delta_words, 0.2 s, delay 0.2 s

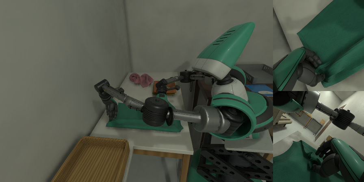R 118 519 617, -7 86 -50, -14 -51 -85, 29, tips 15 25 124, 21 68 125, 4 69 125, -12 64 121, -28 69 110. L -191 525 648, -8 90 -42, -17 -43 -89, 28, tips 15 -26 124, 21 -69 126, 4 -67 125, -13 -65 122, -28 -70 110. Base. Camera 553, -4 48 88, 100 9 0

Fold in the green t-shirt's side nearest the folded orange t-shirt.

R right 0 open 1t500499500i500501500m500501500r500505501l500502500 L right 0 open 2t500502500i500501499m500498500r500496499l500499500 B500500500
